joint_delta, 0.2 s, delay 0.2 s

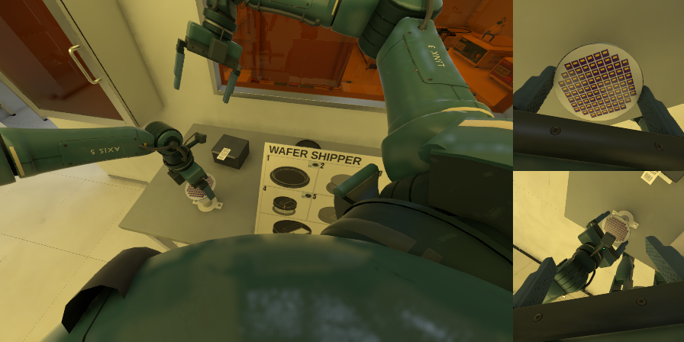R joints 110 45 -99 82 -55 80 -132, 521 -172 1200, 1 47 -88, -19 -87 -46, 110. L joints 97 0 -119 79 -73 55 -4, 453 -70 952, -1 -15 -99, -97 -24 4, 99. Torso joints 486. Base. Head -34 51. Camera 93 -42 1408, 53 -35 -77, -56 -83 0

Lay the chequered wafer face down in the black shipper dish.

R388566549530603376478500 L441660610574571345404497 B500500500
